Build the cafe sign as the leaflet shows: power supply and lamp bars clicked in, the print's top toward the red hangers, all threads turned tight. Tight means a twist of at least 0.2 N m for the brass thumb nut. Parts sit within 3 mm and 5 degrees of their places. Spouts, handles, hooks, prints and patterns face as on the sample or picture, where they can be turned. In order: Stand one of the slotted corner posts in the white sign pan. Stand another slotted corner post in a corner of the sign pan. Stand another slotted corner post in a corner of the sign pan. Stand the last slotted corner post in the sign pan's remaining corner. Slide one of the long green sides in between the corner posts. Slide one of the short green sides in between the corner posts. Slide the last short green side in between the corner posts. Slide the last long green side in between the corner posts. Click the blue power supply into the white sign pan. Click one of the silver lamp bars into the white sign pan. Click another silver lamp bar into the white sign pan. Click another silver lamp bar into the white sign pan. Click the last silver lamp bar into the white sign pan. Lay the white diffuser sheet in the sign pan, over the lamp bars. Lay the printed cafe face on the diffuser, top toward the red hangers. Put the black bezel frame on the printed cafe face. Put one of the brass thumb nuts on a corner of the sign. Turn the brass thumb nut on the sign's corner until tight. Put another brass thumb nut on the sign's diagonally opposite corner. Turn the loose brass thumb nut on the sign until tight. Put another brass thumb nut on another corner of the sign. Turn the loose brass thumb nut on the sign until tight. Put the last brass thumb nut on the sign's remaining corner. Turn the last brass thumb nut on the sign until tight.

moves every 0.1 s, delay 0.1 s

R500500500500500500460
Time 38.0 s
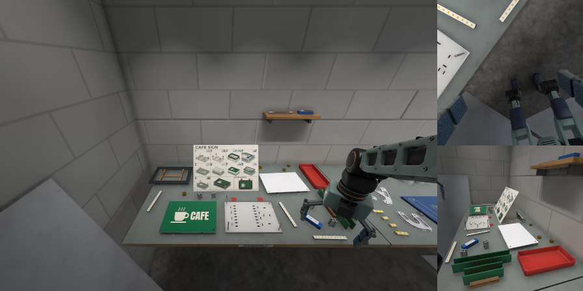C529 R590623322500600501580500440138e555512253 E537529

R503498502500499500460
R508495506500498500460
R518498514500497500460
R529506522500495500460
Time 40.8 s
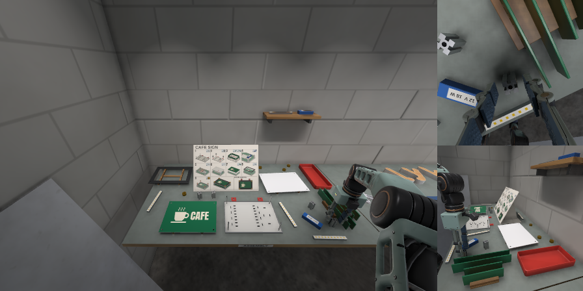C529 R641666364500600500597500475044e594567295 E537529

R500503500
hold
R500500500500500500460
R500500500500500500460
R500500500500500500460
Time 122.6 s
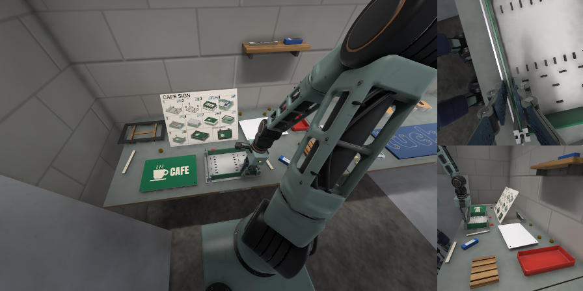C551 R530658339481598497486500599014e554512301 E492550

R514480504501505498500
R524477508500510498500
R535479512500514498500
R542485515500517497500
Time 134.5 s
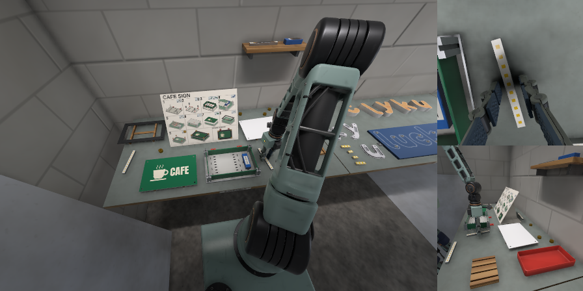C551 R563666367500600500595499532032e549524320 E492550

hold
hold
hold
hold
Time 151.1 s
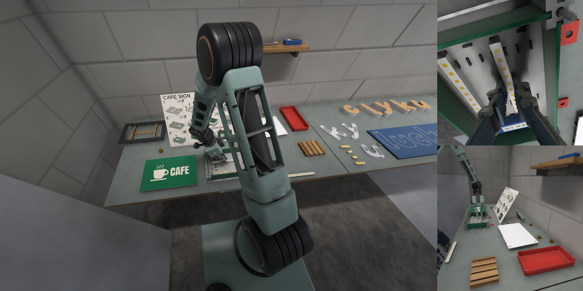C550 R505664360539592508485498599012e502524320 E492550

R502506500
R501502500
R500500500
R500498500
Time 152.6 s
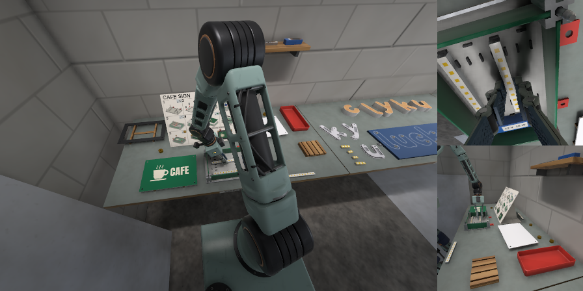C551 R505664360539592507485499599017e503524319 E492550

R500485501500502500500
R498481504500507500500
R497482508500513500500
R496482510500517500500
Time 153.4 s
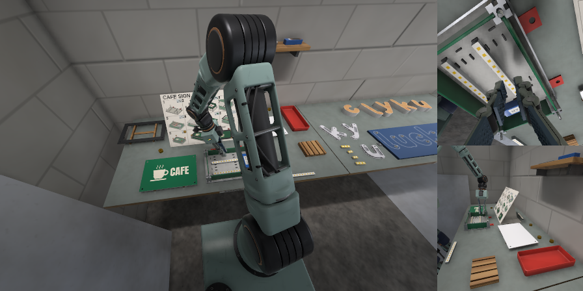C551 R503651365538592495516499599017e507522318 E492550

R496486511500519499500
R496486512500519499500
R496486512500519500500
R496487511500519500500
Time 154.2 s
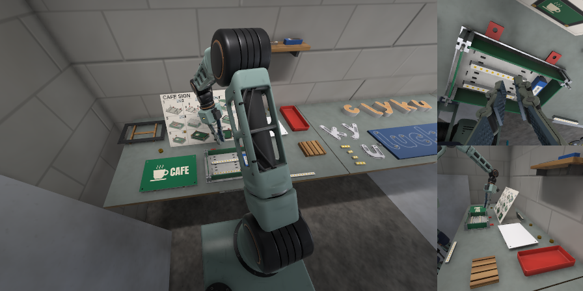C551 R499639374529592474567499574017e508528324 E492550

R495488512500519500500
R496487512500519500500
R496487511500519500500
R495488511500519500500
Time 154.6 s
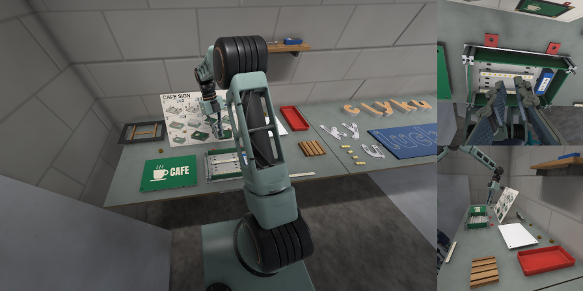C551 R497633380521592467586499552017e509531328 E492550

R495488512500519500500
R496488512500519500500
R496488511500519500500
R495488511500519500500
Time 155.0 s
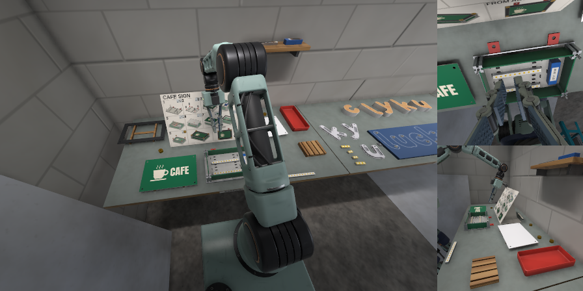C551 R495627385510592462597499525017e510535331 E492550

R495489512500519500500
R495489512500519500500
R495489512500519500500
R495488512500519500500
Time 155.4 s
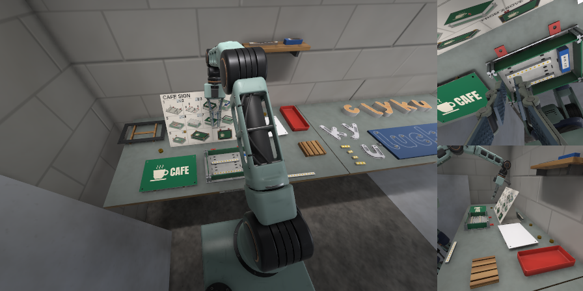C551 R493622389499592461600499497017e512538334 E492550

R495488512500519500500
R495488511500519500500
R495489512501519500500
R496489512501519500500
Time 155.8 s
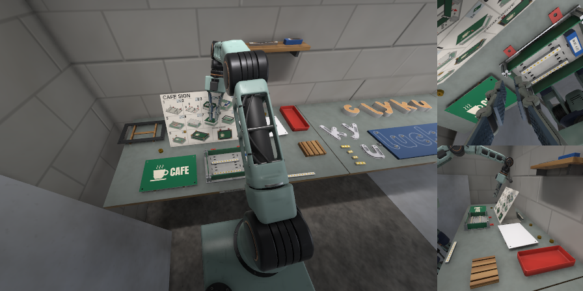C551 R491617395488592462595499468017e514540336 E492550

R496489512500519501500
R495489512500519501500
R495489513500520500500
R495489512500519500500
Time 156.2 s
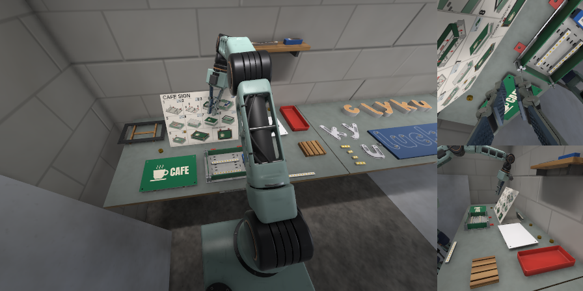C551 R489612400478592468582500443017e516540336 E492550

R495489513500519500500
R496489512500519500500
R496489512501519500500
R496489512501519500500
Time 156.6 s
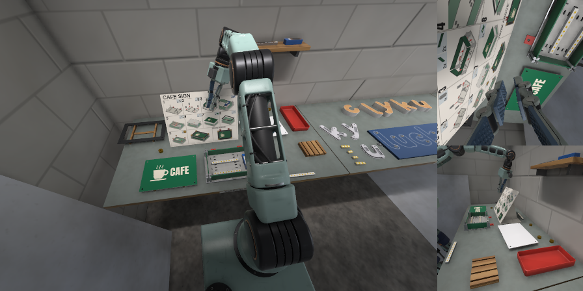C551 R486607405470592475562499422017e517539336 E492550

R495489512500519500500
R494490513500520500500
R495490513500519500500
R496489512501519500500
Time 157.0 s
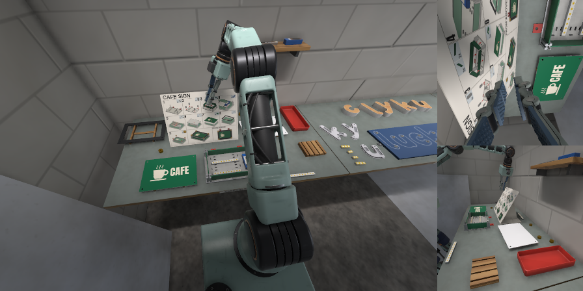C551 R484603410464592485537499407017e517536334 E492550

R496490512501519500500
R495490512500519500500
R495490513500519500500
R495490513501519500500
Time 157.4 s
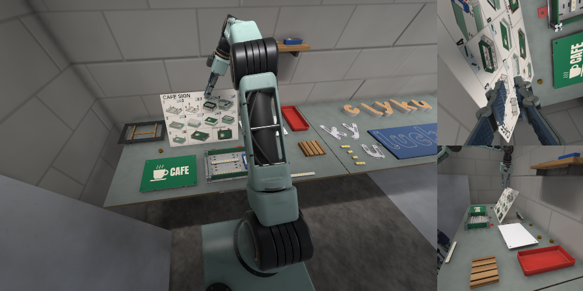C551 R482598416461592496509499400017e516533331 E492550

R496491512501519500500
R496491512500519500500
R496491512500519500500
R496492512501519500500
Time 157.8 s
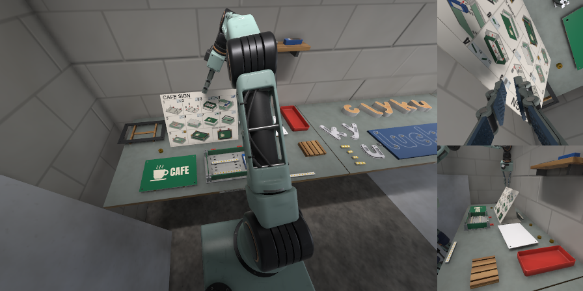C551 R480594421461592507480500402017e514531329 E492550

R496493511501518500500
R497494511500516500500
R497496509500513500500
R498498508500511499500
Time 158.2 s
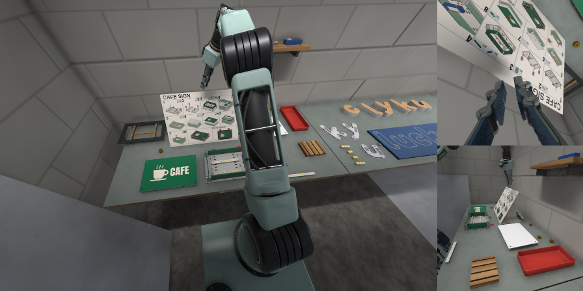C551 R479591426465592517455500411017e511529327 E492550

R497499506500510499500
R498501505501508500500
R499503503501505500500
R500502501500503500500
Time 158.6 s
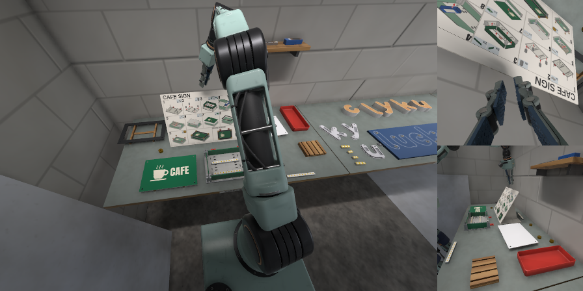C551 R478591429468592523442500419017e509529326 E492550

R500501501500501500500
hold
R500500500
B501500500
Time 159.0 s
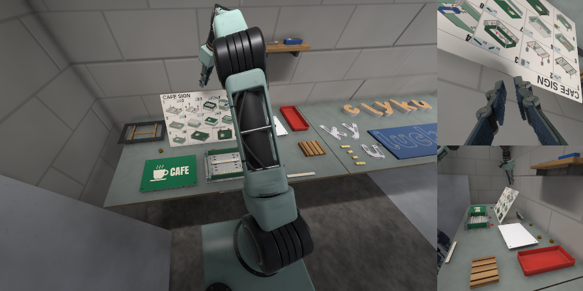C551 R478591429469592524440500420017e508529326 E492550

B510500499
B525499498
B540499497
B547499497
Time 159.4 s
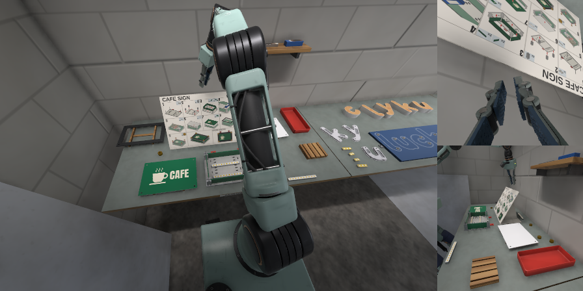C550 R477591429469592524440501420017e508529324 E492550

B546499497
B537498497
B521499498
hold
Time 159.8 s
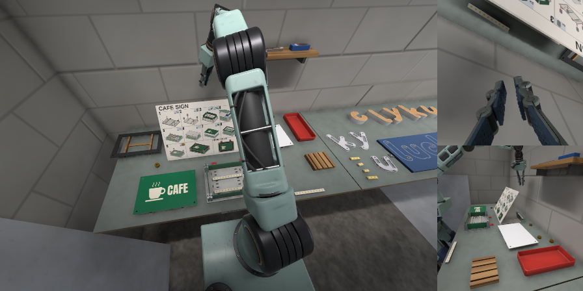C551 R478592429469592523440500420017e508529324 E492550

hold
hold
hold
hold
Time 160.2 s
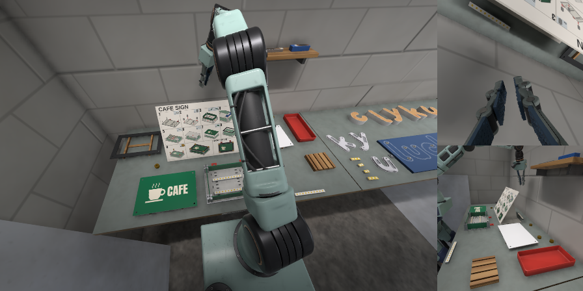C551 R478591429469592524440500420017e508529326 E492550

hold
R501499500499498499515
R502501500499496498500
R504513500498491496500
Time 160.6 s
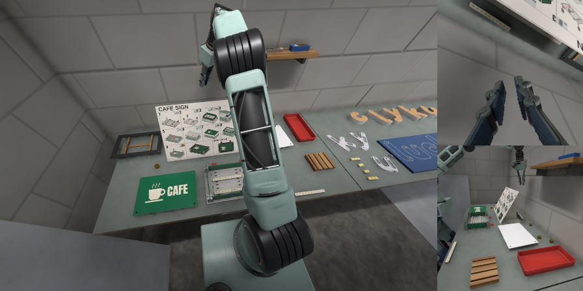C551 R478591429469592522442500419022e508529326 E492550

R506527500496487495500
R508540500495485493500
R509546500496484492500
R508549499497482491500
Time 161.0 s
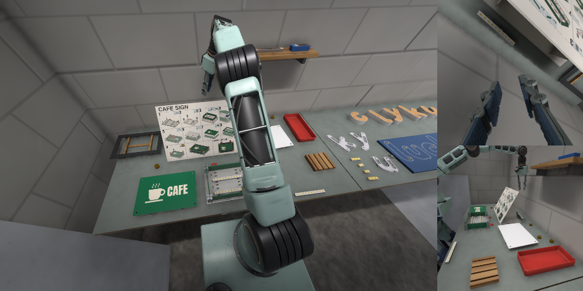C551 R481604429474596512459500409032e508537333 E492550

R509551500497482491500
R509554500497483491500
R509554500498484492500
R508555500499484492500
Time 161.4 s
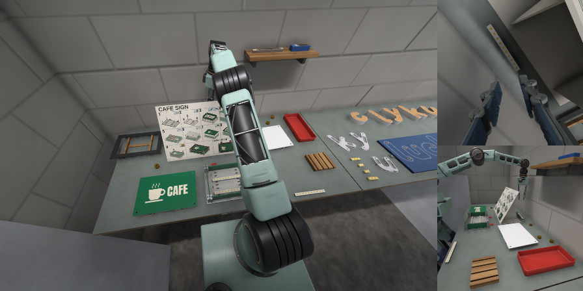C551 R485626429486599502484500401032e507551340 E492550

R508555500500484491500
R507552500500486492500
R505545500501489494500
R504532501501493497500
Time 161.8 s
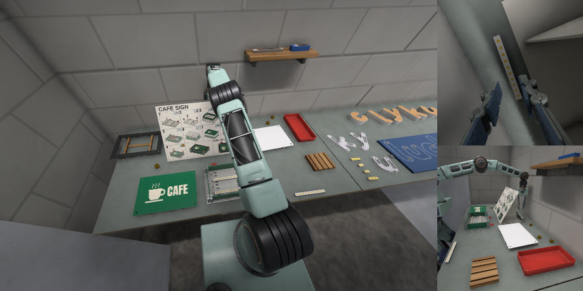C551 R488649429497600500506500400032e504562344 E492550

R502519500501497499500
R501508500
hold
hold
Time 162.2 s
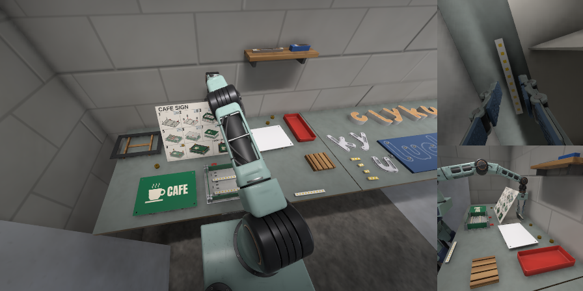C551 R488657430499600501510501401032e503566345 E492550

R500500500
R500501500
R500505500500500499500
R500510500
R500515500
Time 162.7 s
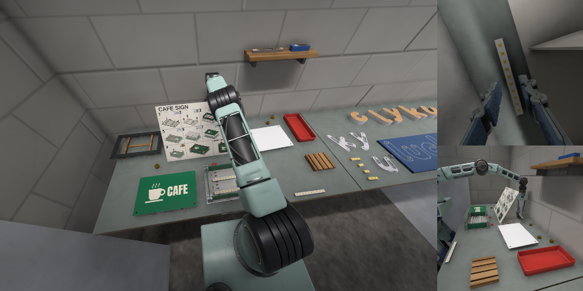C551 R488658430500600501510501401032e502567345 E492550

R500517500
R500515500
R500511500
R500505500
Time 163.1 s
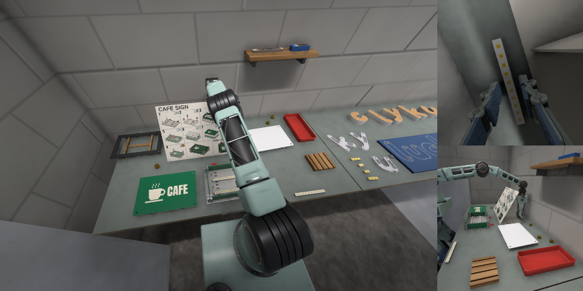C551 R488665430500600501510501401032e502570346 E492550

hold
hold
R500500500500500500468
hold
hold
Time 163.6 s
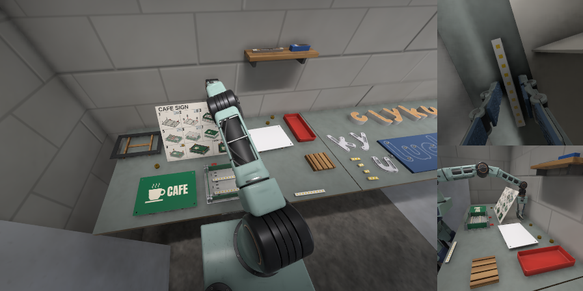C551 R488665430500600501510501401028e502571346 E492550

hold
hold
hold
hold
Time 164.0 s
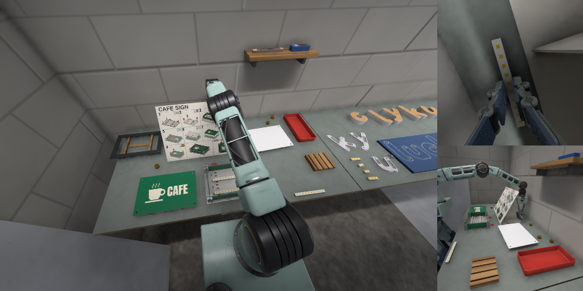C551 R488666430500600501510501401013e502571346 E492550

hold
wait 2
R500492500
R499481499
R499465499
